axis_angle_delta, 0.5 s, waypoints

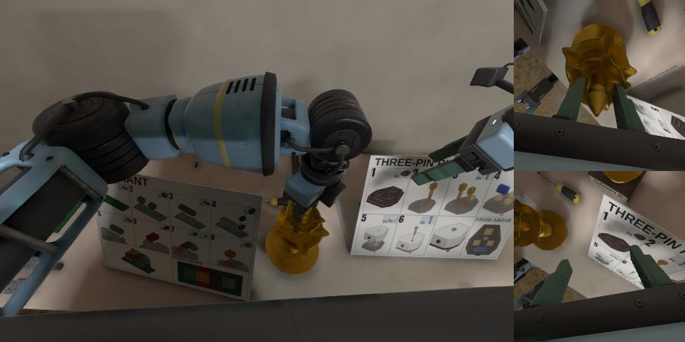R 389 -345 327, 30 24 -93, 62 -78 0, 78. L 358 -116 240, 0 0 -100, 62 -78 0, 38. Base. Head -3 49. Camera 156 -4 598, 66 -3 -75, -5 -100 0

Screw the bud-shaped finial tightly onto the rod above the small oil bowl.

right position: 0.0 0.0 0.0
left position: 0.0 0.0 0.0; rotation: 0.10 0.09 -0.99 0.1; gripper: 0.0
base: 0.0 0.0 0.0
head: -0.1 0.0
